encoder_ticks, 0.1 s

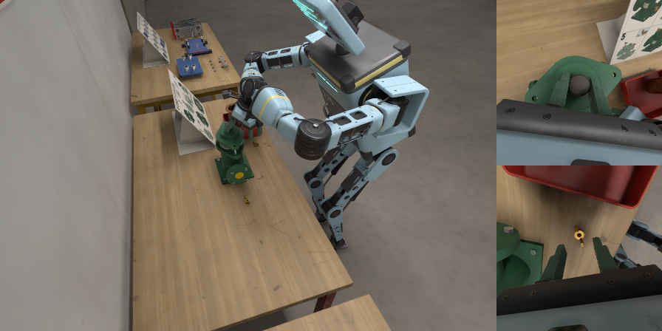R joints 99 38 -89 114 -105 87 140, 428 -140 845, 0 0 -100, -89 -46 0, 44. L joints 117 19 -85 99 -115 75 55, 573 -14 1026, 51 -25 -82, -46 -89 -1, 31. Torso joints 421. Base. Camera 723 922 1703, -17 -70 -69, -96 27 -5
3175,2476,1035,3350,848,3043,3637,44,3384,2268,1077,3172,738,2898,2672,31,421,0,0,2048

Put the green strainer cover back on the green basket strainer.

3171,2477,1033,3350,845,3041,3642,44,3385,2271,1078,3178,739,2898,2674,0,421,0,0,2048
